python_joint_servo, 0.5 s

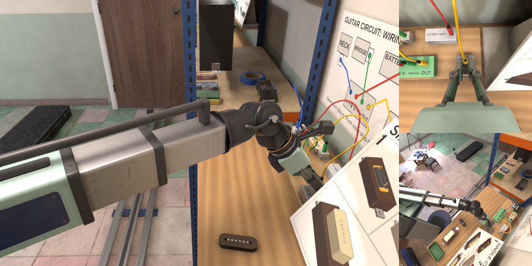R joints 81 91 102 105 -23 -56 37, 105 -797 66, -23 -61 -75, -94 35 0, 10. Torso joints 642. Base. Camera -258 -369 510, 79 -30 -53, -36 -93 -1
arm.servo_j([1.408, 1.580, 0.102, 0.105, -0.407, -0.975, 0.650])
arm.gripper.move(0.010)
torso.move(0.642)
base.move(0.000, 0.000, 0.000)

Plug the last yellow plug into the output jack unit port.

arm.servo_j([1.408, 1.559, 0.103, 0.105, -0.410, -0.960, 0.658])
arm.gripper.move(0.000)
